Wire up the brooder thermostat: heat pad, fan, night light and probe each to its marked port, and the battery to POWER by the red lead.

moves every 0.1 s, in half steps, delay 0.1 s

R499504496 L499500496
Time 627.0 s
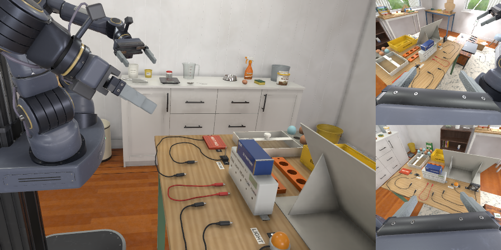C522 R478540376569560541554494416110e394481405 L458541506558548434424505436110e350491538

B500495496
L503502495 B500482485
B499466472
B498454462
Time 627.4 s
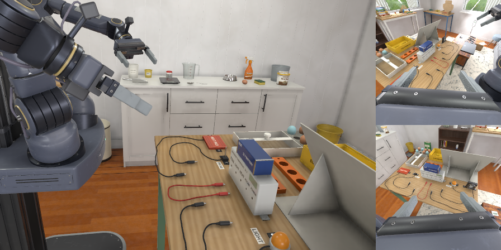C522 R476539369571560538552493415110e394481402 L460541500556547432422504438110e352491535

B497450459
B498454462
B498465471
B499479481
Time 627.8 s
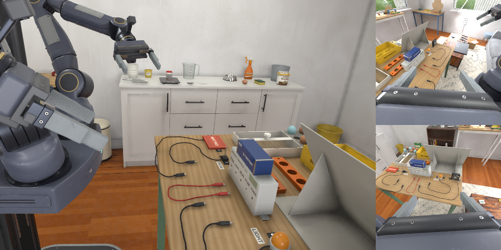C522 R466540337575559531542494410110e389481382 L464540469549548427415506447110e362491519

hold
hold
hold
hold
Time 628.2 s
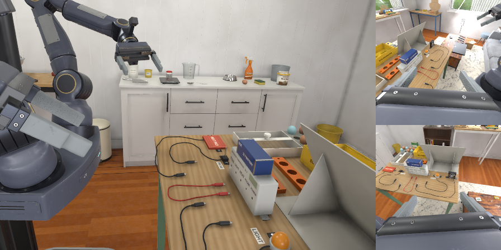C522 R465539335575559529540493409110e386481378 L467541467547548426414504449110e368490515

hold
hold
hold
hold
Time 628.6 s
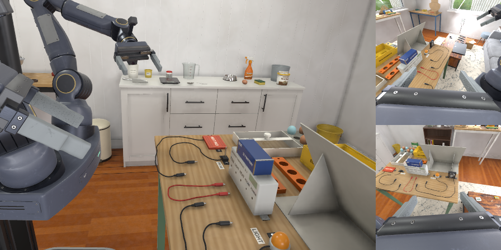C522 R465540334575559529540494409110e386481378 L467541466547548426414505449110e368490515

hold
R519524514498502510460 L524526490511496506460
R538546534493502520460 L547554482521494513460
R552564545487502525460 L565572479522492517460
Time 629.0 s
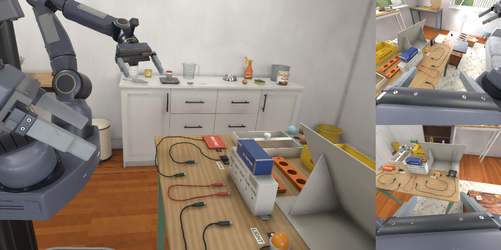C522 R469544338571565527540494409110e386481379 L471546464546555431415505447110e375487515

R556572550485502526500 L571580478522490517500
R557578552487500525500 L573586478520490516460
R556578550490498522460 L572584480514490513460
R557578547494494516460 L572584480509490511460
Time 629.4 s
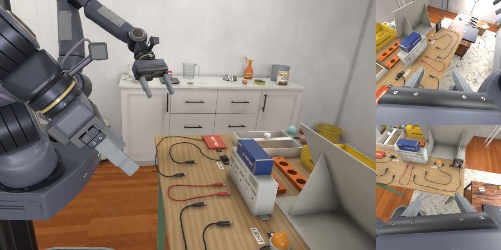C522 R479558348559578521541493409076e389480376 L484561461543568441418503443066e394484516

R559578547498492512460 L571584478504492509467
R559580547502492506472 L572582480499490507500
R557580547507492501500 L571580483494488507500
R559582551510492498500 L569582484490486507500
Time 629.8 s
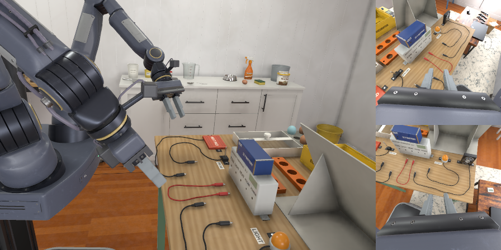C522 R491574359552582523546495412026e399482363 L498579457542572445422498438026e421486516

R559578551513494495500 L567576484488482503500
R553576553513500490500 L564570486487476501500
R547570554512504488500 L556560489487472499500
R537562556510510487500 L550554490487468499500
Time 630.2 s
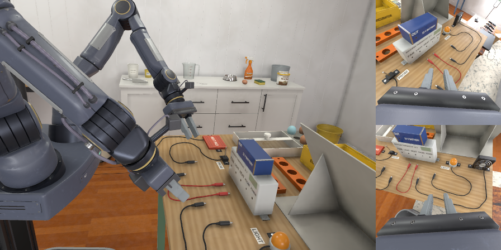C522 R502590371556577532549501413026e415490347 L512595453549568445432490428026e443499522

R526548552506516489500 L544544490490466498500
R513538547504522490500e524556440 L535538485493462499500
R507528543504526490500e527560447 L530534483495462498500
R500522541503528488500e537560458 L522532480498462496500
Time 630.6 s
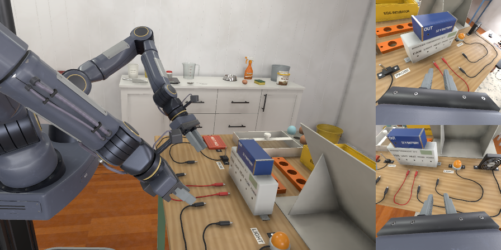C522 R507600382565571527537501407026e426503332 L520604451562564455452485413026e457523536

R495520535502528490500e548554475 L515530479501462497500
R492516527501524491500 L509526475504462500500
R493514518499520492500 L503524472507462501500
R498508510 L499522472510464504500
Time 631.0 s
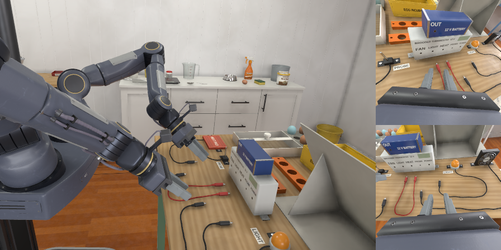C522 R505603390574565515520500402026e435517324 L522609447572564474477487403026e468537530

L496522471514464507500
L493522473513466510500
L490522472513470510500
L491516478510476509500
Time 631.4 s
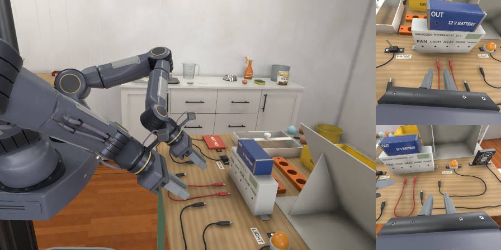C522 R505603391576564512517500401026e439520324 L520613441572569499503495400026e478540512

L493512483508482508500
L498508490504490505500
hold
hold
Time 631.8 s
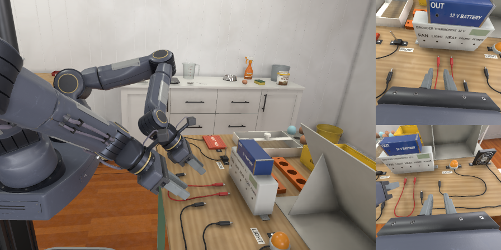C522 R505603391575564512517500401026e439520324 L519615438569572510514500401026e481542502

hold
R501504497
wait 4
L503504497
R505506496 L505506496
R505508496 L507506495
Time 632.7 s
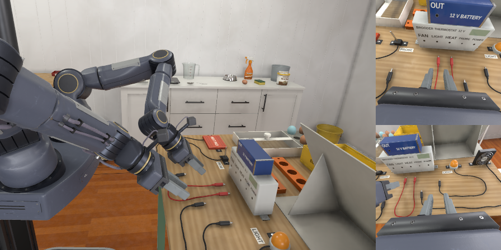C522 R505603391575564512517500401026e439520324 L519615438569572510514500401026e481542501

hold
hold
L522514501
L545528505501498502500
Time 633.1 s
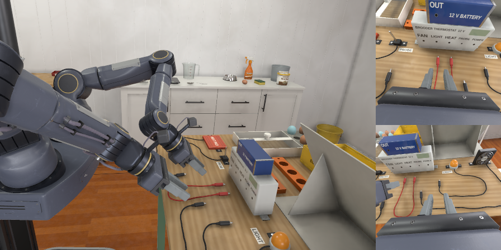C522 R505604390575564512517500401026e439521323 L520615438569572510514500401026e481542501

L562544508501496502500
L560550507
L546550506500498500500
L531546502500498500500
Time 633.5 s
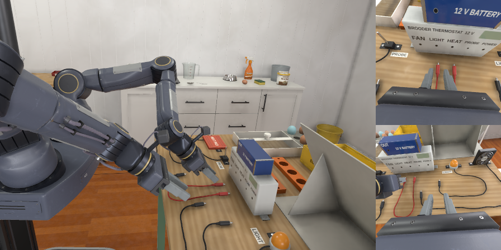C522 R505604390575564512517500401026e439521323 L532625440568572512517500401026e482549500

L517536499
L508522499
L504512498
hold
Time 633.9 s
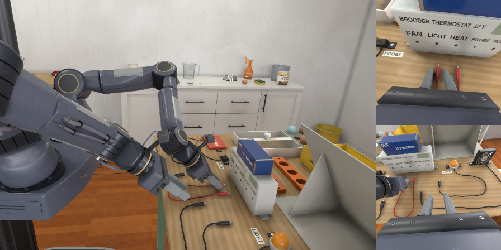C522 R505604390575564512517500401026e439521323 L534630440568572512517500401026e483553499

hold
L504506498500500500475
hold
hold
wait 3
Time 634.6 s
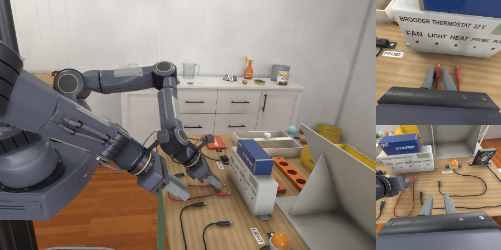C522 R505604390575564512517500401026e439521323 L534630440568572512517500401016e483553499

hold
hold
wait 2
L502482499
L504454498
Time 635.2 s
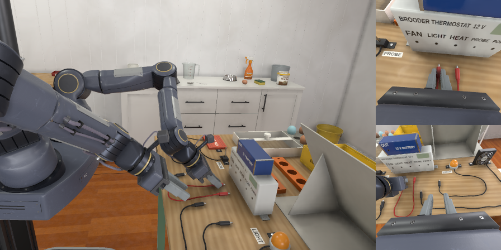C522 R505604390575564512517500401026e439521323 L534630440568572512517500401011e483553499

L503430497
L501418497e483444527
L503408497
L504402498
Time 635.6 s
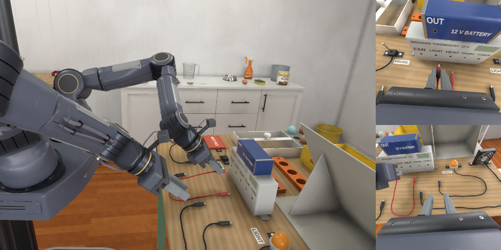C522 R505604390575564512517500401026e439521323 L534611440568572512517500401011e480542502

L504398498
L503398497
L503398497
L503400497e470446521
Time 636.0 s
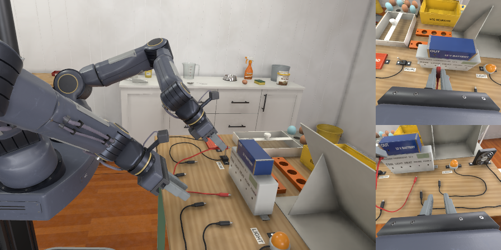C522 R505604391575564512517500401026e439521323 L534591440568572512517500401011e477532504

L506398498e469450520
L506398498e468450516
L504398498e467450514
L503398497
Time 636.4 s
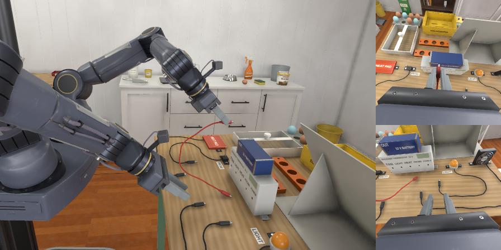C522 R505604390575564512517500401026e439521324 L534566440568572512517500401011e471520504

L503400503
L502402510
L499404524
R503502503 L498412540
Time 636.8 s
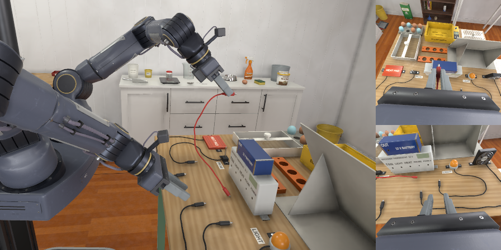C522 R505604390575564512517500401026e439521323 L534547442568572512517500401011e466514504

R498500525501500502500 L494426561e453468559
R490500552500498504500 L490444578
R483502579501498506500 L489462592
R479504594499498507500 L486476595
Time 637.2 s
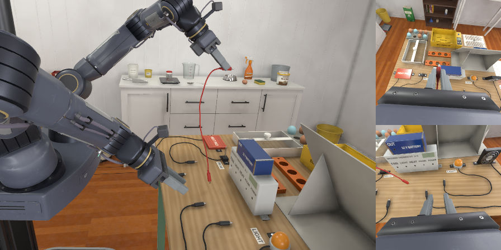C522 R503603398574566513518500402026e444521326 L532532457569572512517500401011e459508513

R478506601499496507500 L485486598
R478510603499496507500 L486490599e420488582
R478514601499496507500 L486496595
R478518603499496507500e585526612 L489500592
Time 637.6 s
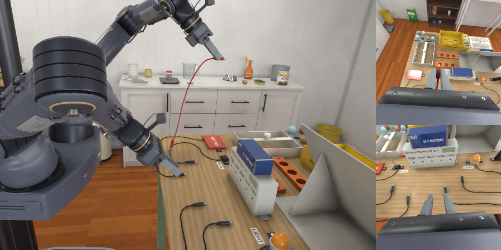C522 R498604420571569514520500402026e462524341 L528528478569572511517500401011e446505528

R478522601499496507500 L489500581
R480528596499496509500 L491502567
R481536584499496509500 L493502555
R484540570501496506500 L498502542
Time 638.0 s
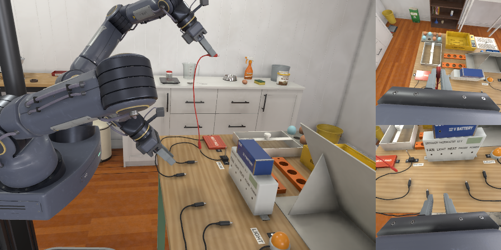C522 R493609442566574515523500403026e477530362 L525528495569572512517500401011e434504538

R490540543500498504500 L500502522
R495538524500498504500
R501524506
hold
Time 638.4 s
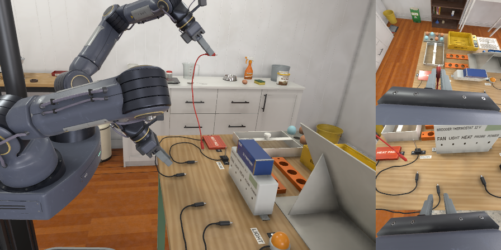C522 R491616450563576516524500403026e482537375 L524528500569572512517500401011e429504540

R504502498
hold
hold
hold
